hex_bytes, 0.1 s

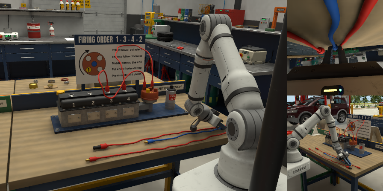R 412 539 1163, 75 57 35, -41 -2 91, 15. Base. Camera 559, 1 32 95, 100 -4 0

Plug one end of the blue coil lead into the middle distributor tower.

780803784815840851FEF800800800
